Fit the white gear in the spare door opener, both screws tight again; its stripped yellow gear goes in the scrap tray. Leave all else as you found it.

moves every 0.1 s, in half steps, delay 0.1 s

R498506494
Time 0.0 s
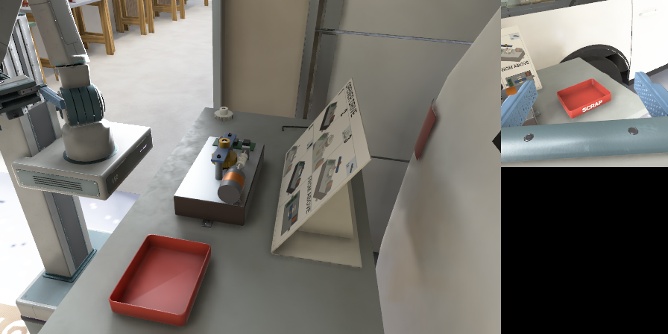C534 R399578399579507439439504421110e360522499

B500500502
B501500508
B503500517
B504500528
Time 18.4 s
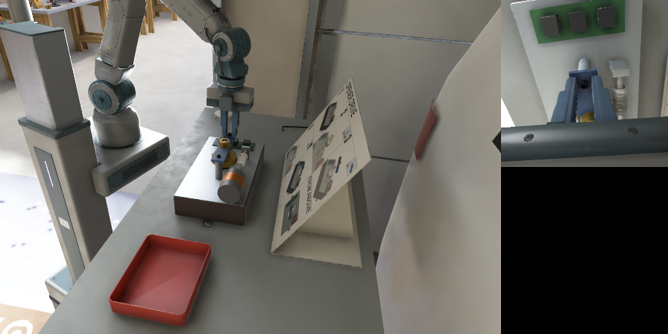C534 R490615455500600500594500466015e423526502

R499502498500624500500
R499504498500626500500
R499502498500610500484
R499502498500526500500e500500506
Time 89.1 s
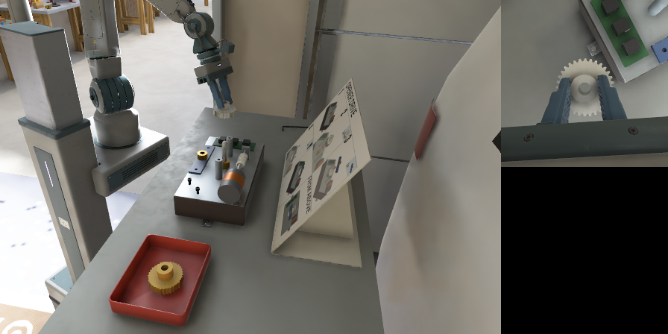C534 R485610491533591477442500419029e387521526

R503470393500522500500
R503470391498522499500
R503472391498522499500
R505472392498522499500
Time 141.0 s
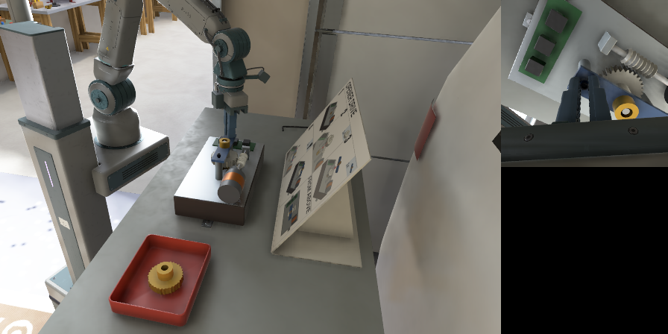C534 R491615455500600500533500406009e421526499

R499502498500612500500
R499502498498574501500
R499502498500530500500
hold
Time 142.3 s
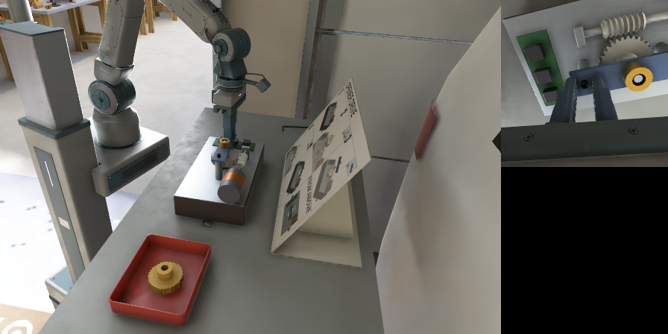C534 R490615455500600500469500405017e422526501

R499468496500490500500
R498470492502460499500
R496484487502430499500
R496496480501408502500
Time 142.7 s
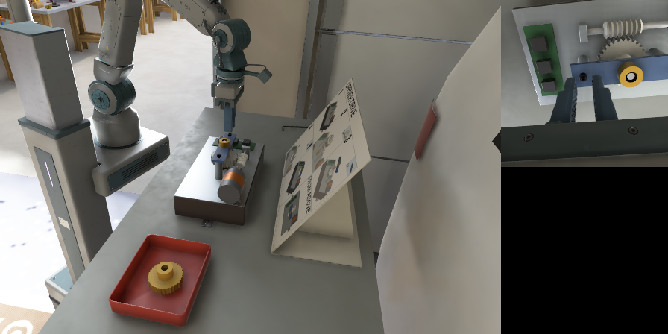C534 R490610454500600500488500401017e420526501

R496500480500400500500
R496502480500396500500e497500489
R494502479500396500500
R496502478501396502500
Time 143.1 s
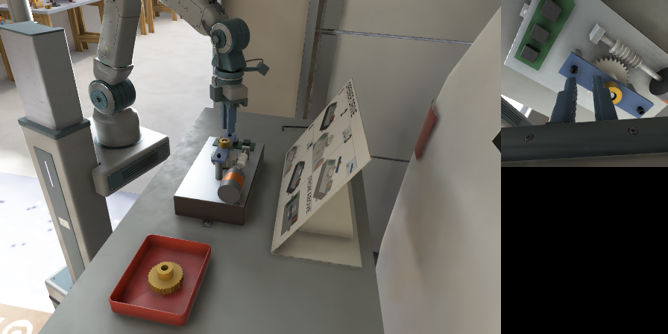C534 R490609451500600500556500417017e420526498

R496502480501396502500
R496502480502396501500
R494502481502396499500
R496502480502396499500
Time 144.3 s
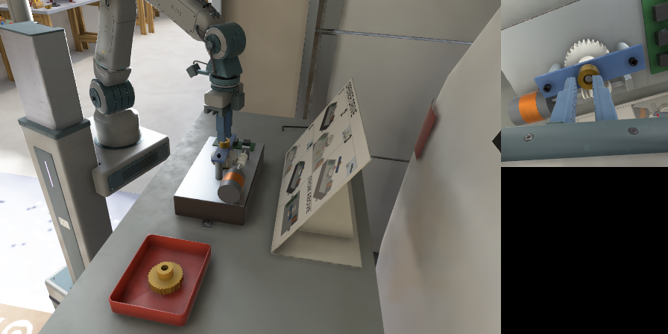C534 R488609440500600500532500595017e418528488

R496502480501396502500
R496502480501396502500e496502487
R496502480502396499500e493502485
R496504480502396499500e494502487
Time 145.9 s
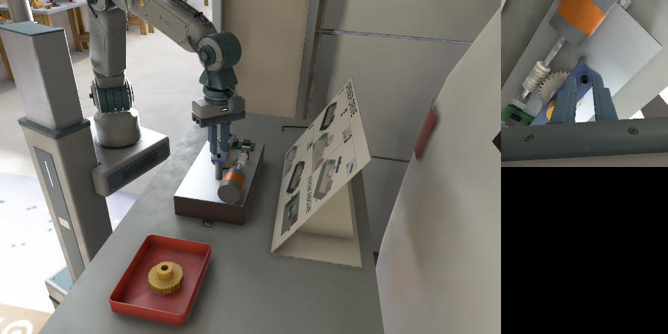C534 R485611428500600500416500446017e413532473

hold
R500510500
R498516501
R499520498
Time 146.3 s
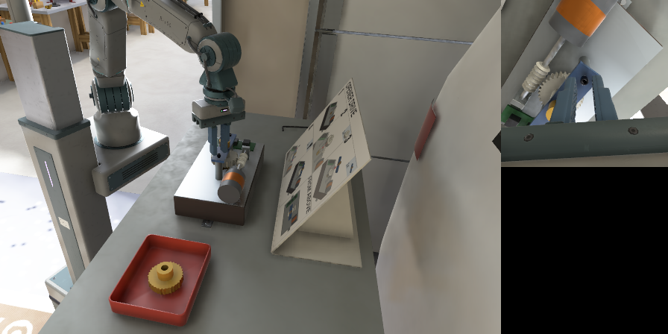C534 R485612428500600500416500446017e414532473

R499518498
R499514498
hold
hold
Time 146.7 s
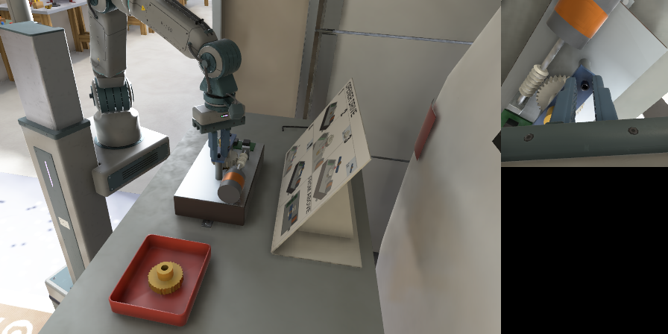C534 R485615428500600500416500446017e414532472

hold
R499500498500550500483
R499500498499600498500
R499502498499622498500
R499502498500624500500
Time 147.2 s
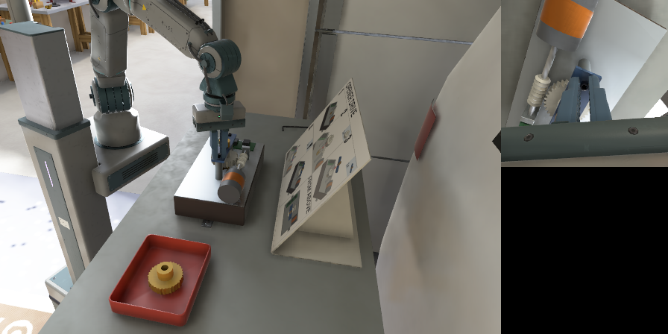C534 R485615428500600500403500477009e415532474

R499502498500626500500
R498500499498624501500
R498500499498624501500e513494521
R498500499500624500500
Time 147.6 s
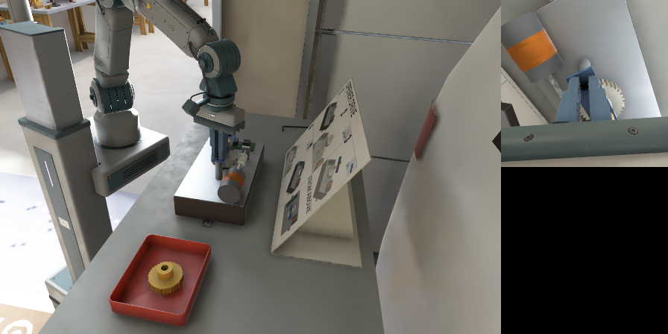C534 R486615428500600500421500561009e419531478

R498500499500626500500
R498500499500626500500
R498500499500624500500
R498500499500624500500
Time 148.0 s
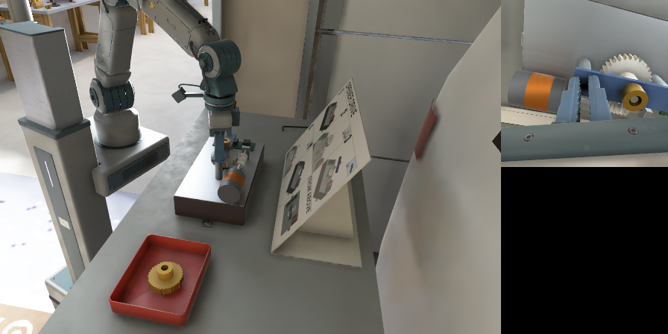C534 R486615428500600500498500600009e421531480

R498500499500624500500
R498500499500626500500e511496522
R498500499500626500500
R498500499500624500500
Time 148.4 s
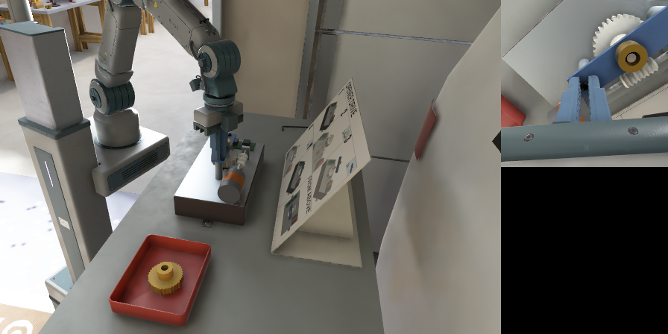C534 R486615427500600500576500565009e424531483

R498500499500624500500
R498500499500624500500
R498500499500624500500
R499500498498626501500e509498524
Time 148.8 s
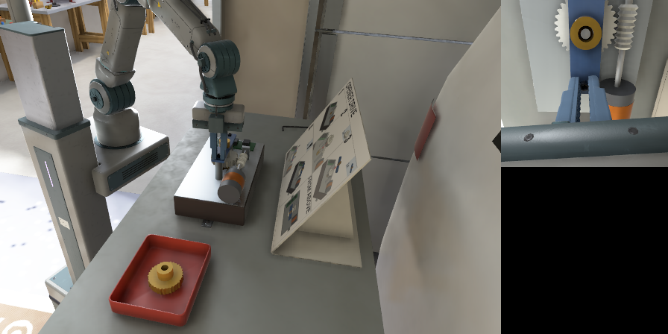C534 R486615427500600501598500481009e427531486

R499500498498626501500
R499500498500624500500
R499500498500624500500
R499498498500626500500
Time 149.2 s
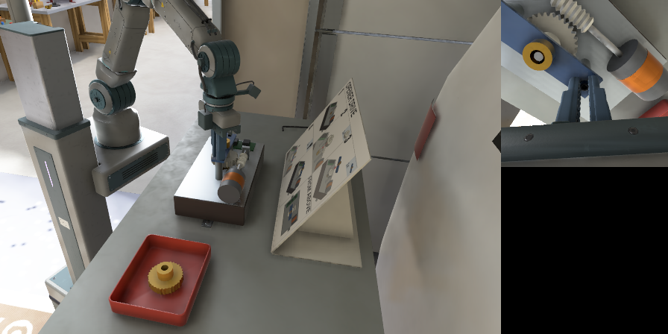C534 R486615427500600501547501412009e430532489

R499498498498626501500
R499498498498616501500e512498526
R499498498498574501500
R499498498499530498500
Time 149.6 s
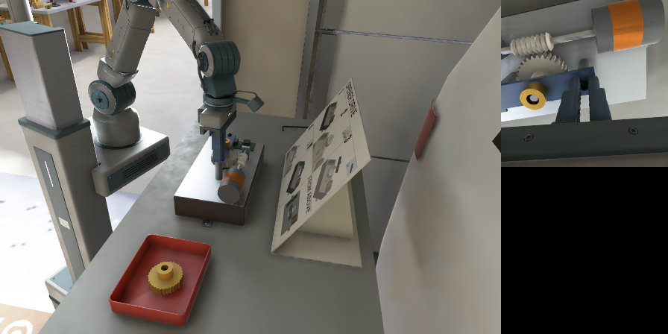C534 R486615428499600500463500407009e433533492

hold
hold
hold
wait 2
R499494498
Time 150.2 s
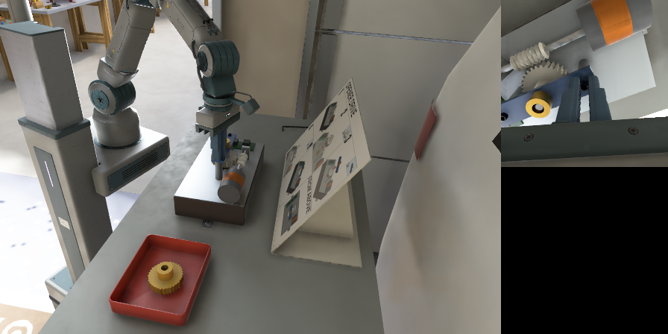C534 R486615428500600500451500413009e433533492

hold
hold
R498502499
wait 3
R498498499501450502510
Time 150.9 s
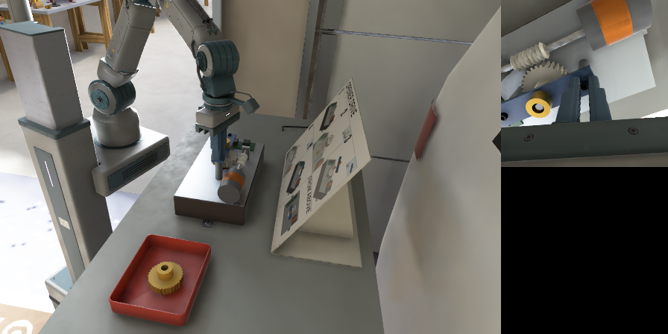C534 R486615428500600500451500413008e433532492

R499496498501400502507
R499496498502376501500
R499502498502376501500
R499504496502374499500
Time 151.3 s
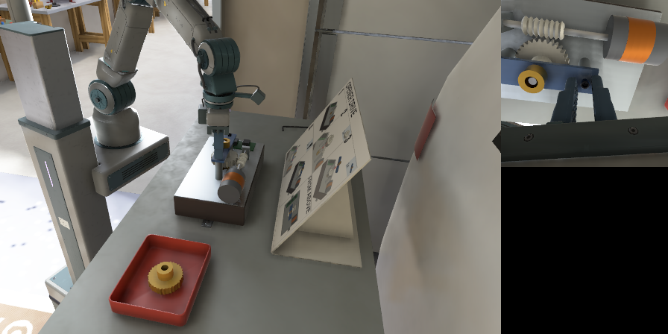C534 R486614428500600500515500401015e431532491

R498502499502374499500
R498502499500374500500e479492494
R499502498500374500500
R499502496502374499500
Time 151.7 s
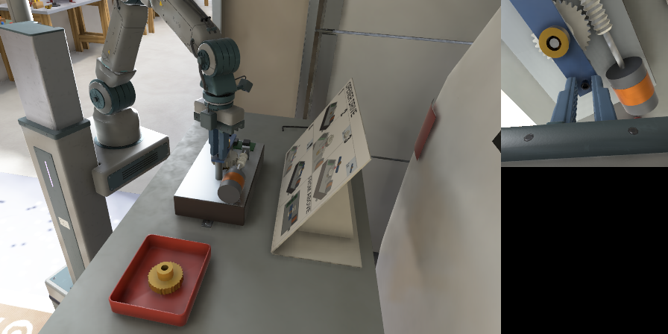C534 R486614428500600500587500451015e428531488

R499502498502374501500
R499502498501374502500
R499502498500376500500
R499502498502376499500
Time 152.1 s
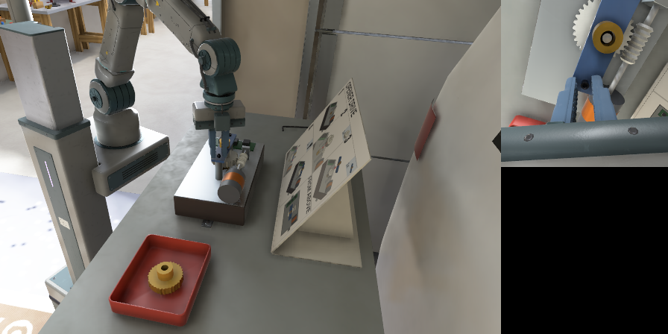C534 R485614428499600500593500537015e425531485

R499502498502374499500e486496494
R499502498500374500500
R498502499500374500500
R499502498501374502500
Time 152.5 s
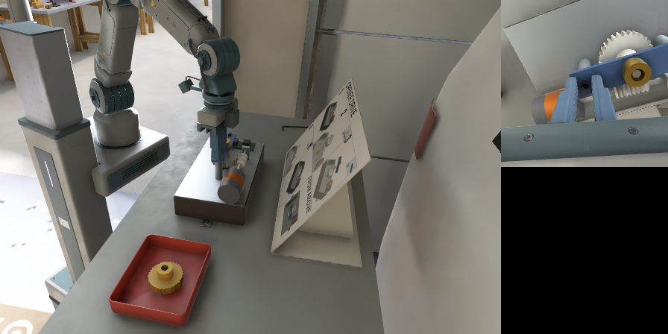C534 R485614428500600500529500596015e422531482

R499502496501374502500
R499502496502374499500e487500491
R499502498502374499500
R499502498502376499500
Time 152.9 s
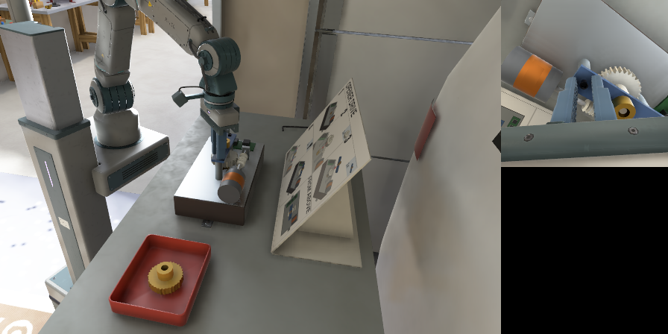C534 R485614428500600501443500582015e419531479

R500502500500376500500
R498502499500374500500
R498502499500390500484
R499504498500474500500e499498502
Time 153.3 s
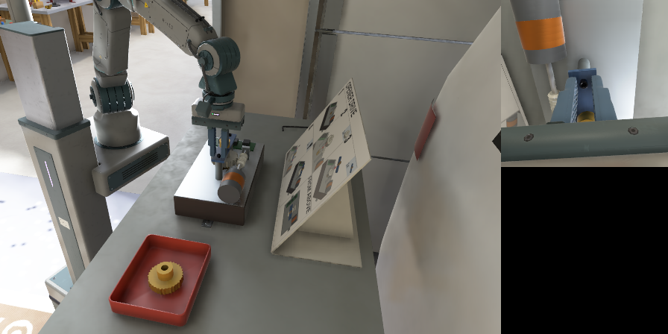C534 R485614428500600500400500508015e417531476

R498504499501566502500
R498504499500616500500
R498504499500628500500
R498504499500628500500
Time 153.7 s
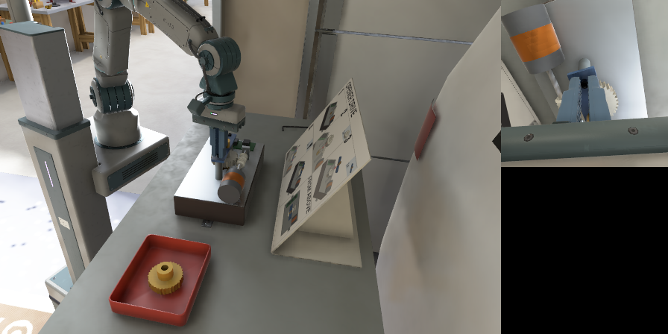C534 R486614428500600500413500549008e417531477

R498504499500628500500
R498504499500628500500
R498504499500628500500e512496519
R498502499500626500500
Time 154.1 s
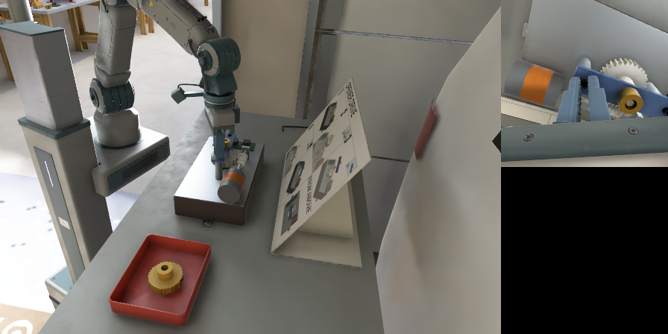C534 R486614428500600500484500599008e420531480

R498502499500626500500
R498502499500628500500
R498502499500628500500
R498502499500628500500
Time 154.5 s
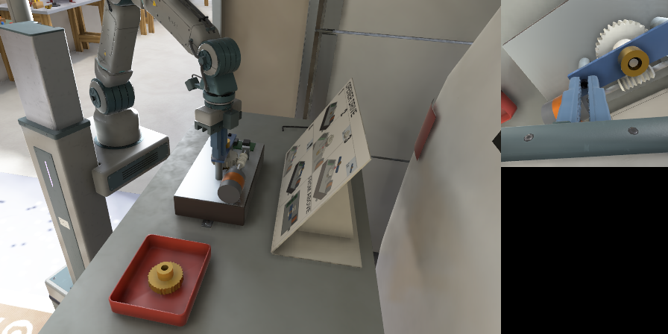C534 R486614427500600500567500574008e423531483

R498502499500626500500
R498502499500626500500e511498522
R498502499500628500500
R498502499500628500500
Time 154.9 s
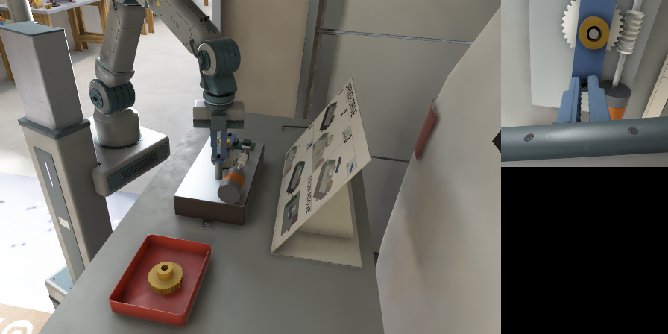C534 R486614427500600500600500494008e426531485

R498502499500626500500
R498502499500624500500
R498502499500626500500
R499502498498626501500e511498524
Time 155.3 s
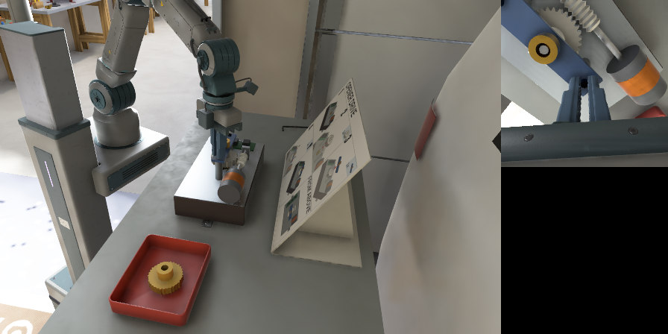C534 R486614427500600501557501418008e429532488

R499502498498626501500
R499502498500626500500
R499502498500618500500
R499502498500576500500
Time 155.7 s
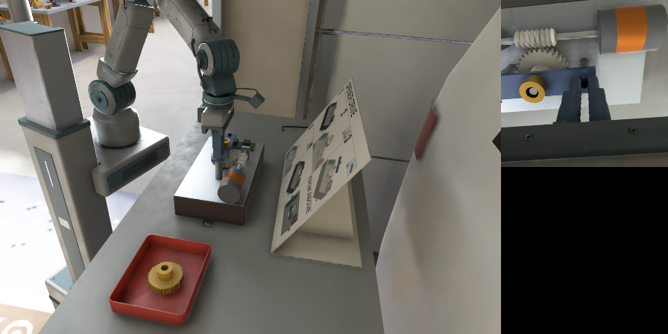C534 R486614428500600501472501404008e432532491

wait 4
R499502498500500500500
R499506498
hold
hold
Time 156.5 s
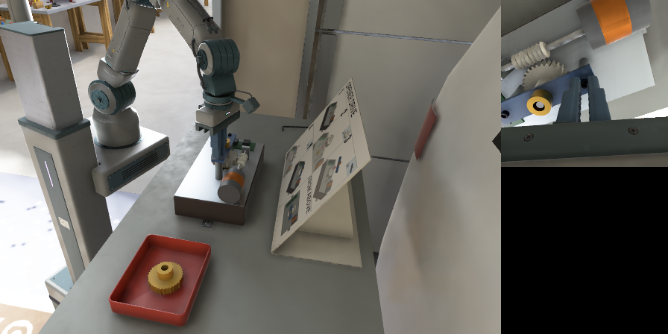C534 R486614428500600500451500413008e433533492

R499502498
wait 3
R499504498500450500510
R499506498500400500508
R499506498500376500500
R498502499502376499500
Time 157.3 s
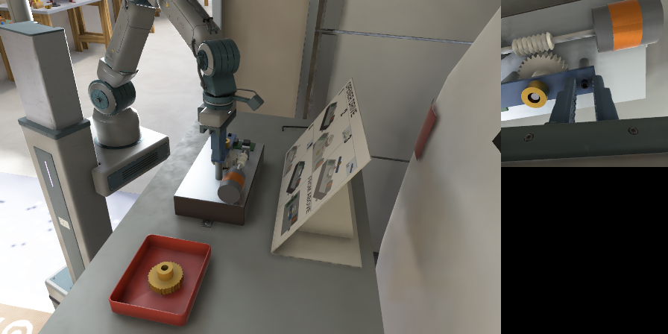C534 R486615428500600500482500402017e432532491

R499502498502374499500
R499502496500374500500
R499502498500374500500e481494493
R499502498501374502500
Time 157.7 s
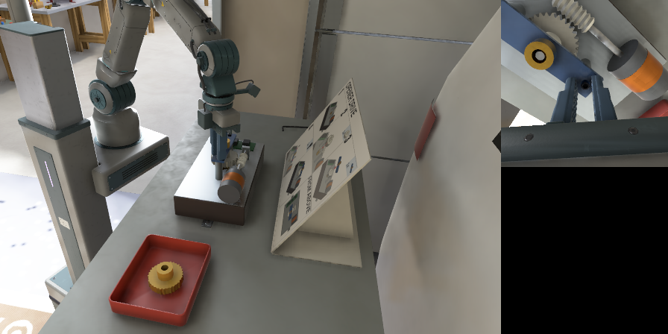C534 R486615428500600500566500425016e429531489

R499502496501374502500
R499502498502374499500
R499502498502376499500
R499502496502376499500
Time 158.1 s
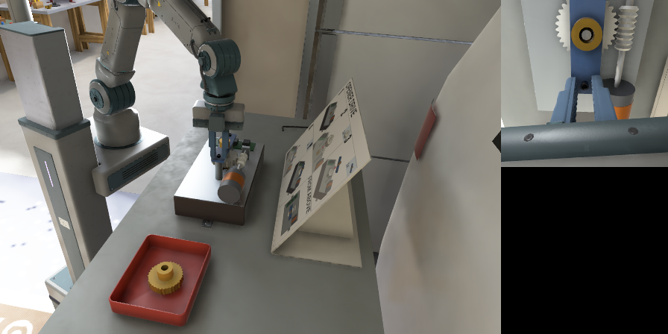C534 R486615428500600500600500505016e426531486

R499502498501374502500
R499502498501374502500e486496494
R498502499500374500500
R499502496502374499500
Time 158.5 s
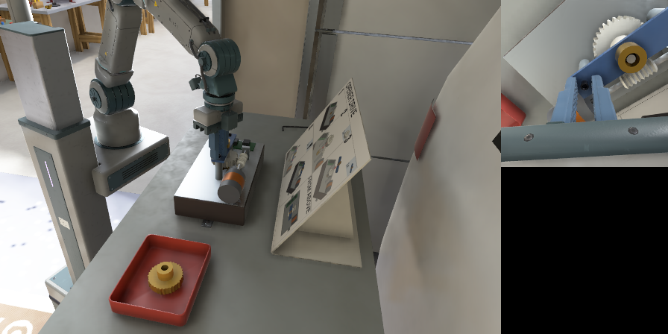C534 R486615428499600500559500581016e423531483

R499502498502374499500
R499502498500374500500
R498504499500374500500
R499502498501376502500e488498493
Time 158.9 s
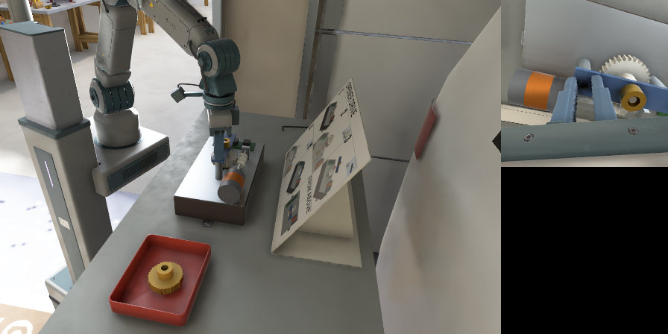C534 R485615428500600500473500596016e420531480

R499502498501376502500
R499502496502374499500
R499502498502374499500
R499502498500390500484
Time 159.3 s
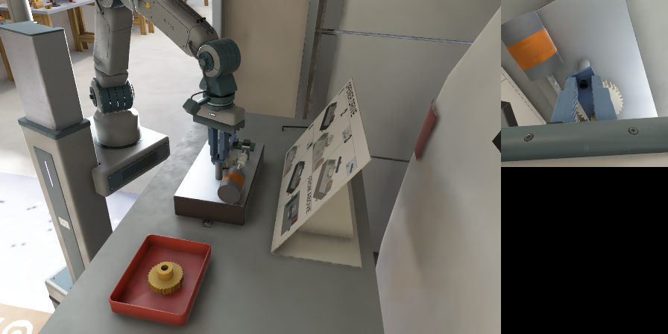C534 R485615428500600500408500540016e417531477

R499502498500474500500
R498502499500566500500
R498502499500616500500e513496521
R498502499500626500500
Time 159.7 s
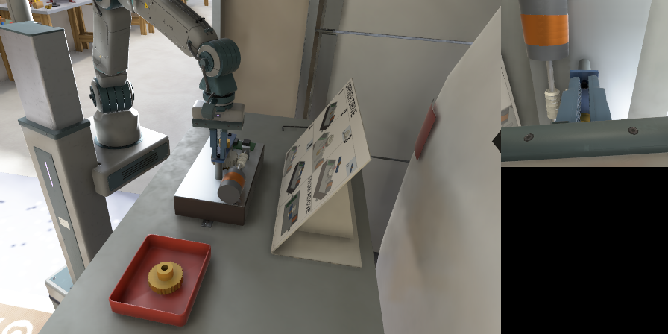C534 R486615428500600500402500518008e417531476

R498502499500626500500
R498502499500626500500
R498502499500626500500
R498502499500626500500
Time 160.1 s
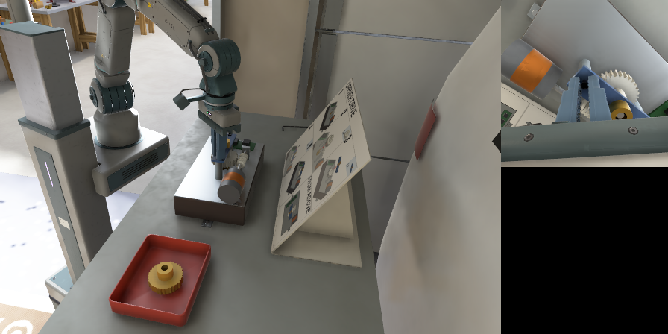C534 R486615428500600500452500588008e419531479

R498502499500626500500
R498502499500626500500e513496521
R498502499500626500500
R498502499500626500500
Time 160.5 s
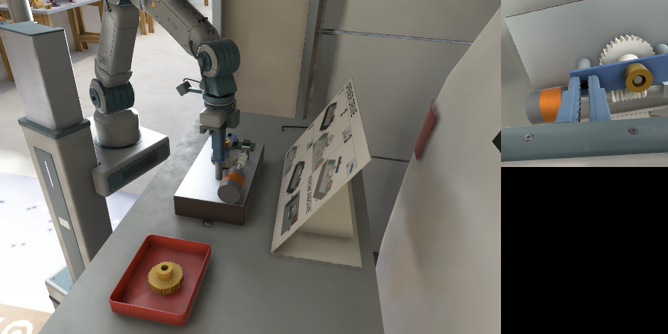C534 R486615427500600500539500592008e422531482

R498502499500626500500
R498502499500626500500
R498502499500626500500
R498502499500626500500e513498521
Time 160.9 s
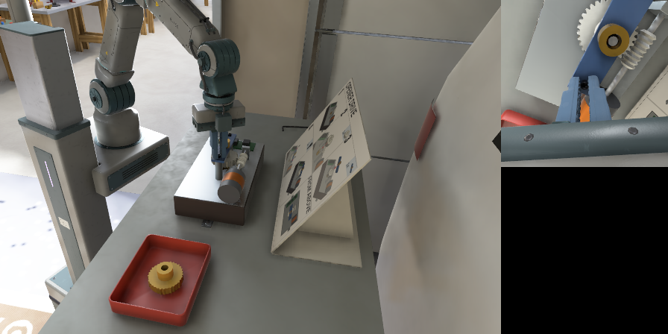C534 R486615427500600500596500527008e425531485

R498502499500624500500
R498502499500624500500
R498502499500626500500
R498502499500626500500
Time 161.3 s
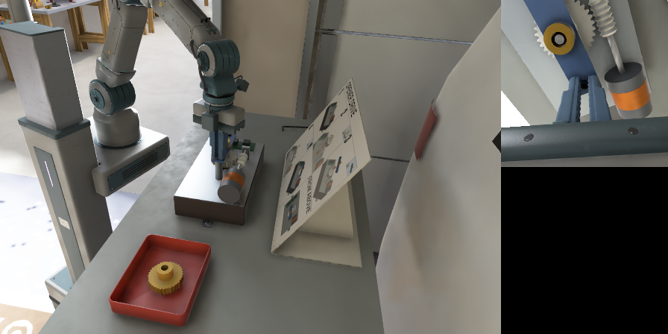C534 R486615428500600500581500442008e428531488

R498502499500626500500e513498523
R498502499500626500500
R498502499500626500500
R498502499500618500500
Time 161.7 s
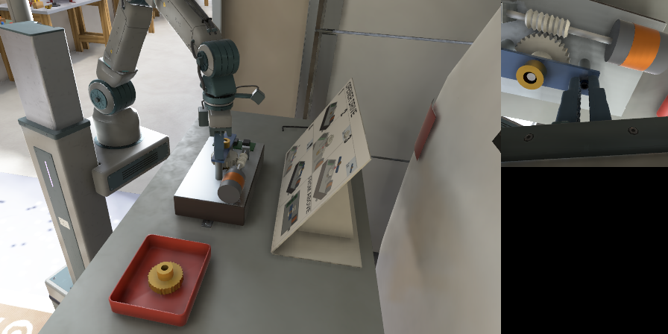C534 R486615428500600501505501400008e431532490

R498502499501576502500
R498502499501530502500
hold
hold
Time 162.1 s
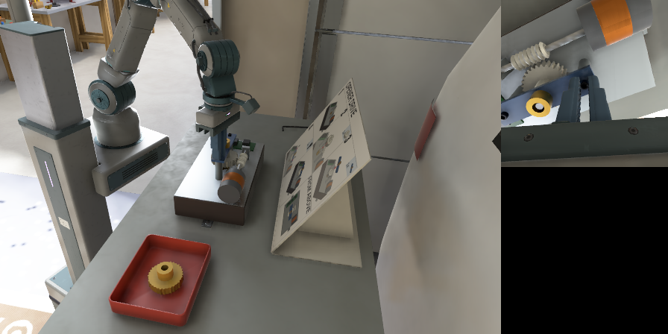C534 R486615428500600501451500413008e434533493

R498502499500452500510
R498502499500404500507
R498500499500380500500e477492494
R501500498500378500500
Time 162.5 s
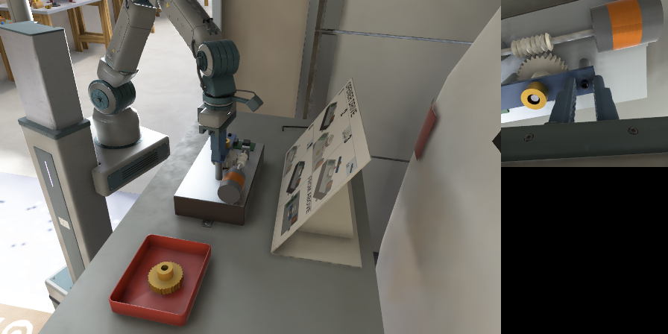C534 R485615428500600500480500402015e433532492

R501502498502378499500
R499502498502378501500
R499502498501380502500
R499502498500380500500
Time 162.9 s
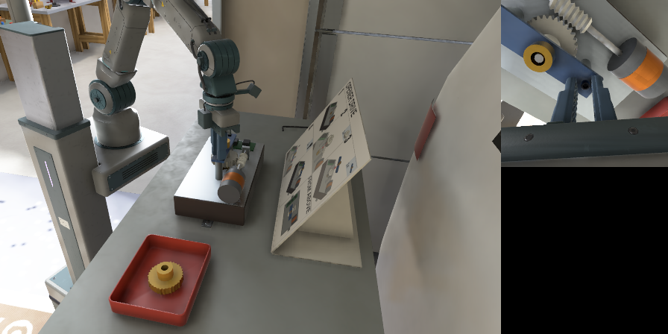C534 R486615428500600501562501422015e429532489

R499502498502380499500e482492495
R499502496502380499500
R499502496500380500500
R500504500500380500500
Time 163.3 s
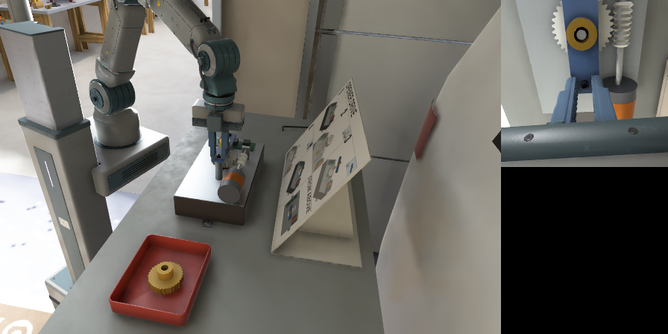C534 R485615427500600500600500495015e426531486

R499502498501380502500
R497502497502380501500
R499502498502378499500
R499502498502378499500e484498494
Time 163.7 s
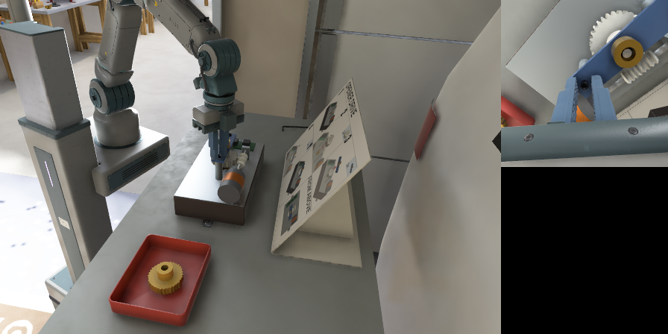C534 R485615428500600500569500573015e424531483

R499502498500380500500
R499502496500380500500
R499502498500380500500
R499502498501380502500
